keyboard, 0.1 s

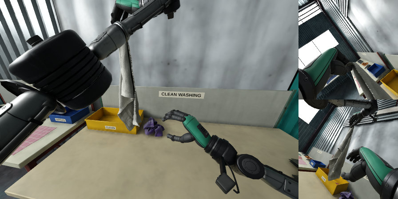R 68 236 316, -71 42 57, -22 -89 39, 50, tips 15 14 124, 21 79 125, 4 80 125, -12 80 122, -28 82 109. L -117 -113 487, -62 69 37, 60 72 -34, 0, tips 14 -39 125, 19 -53 126, 4 -50 127, -12 -47 122, -28 -49 109. Base. Head 9 17. Camera 1400, 0 36 93, 100 1 0

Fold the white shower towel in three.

R> a6 r2 i2 e2 j1 x1
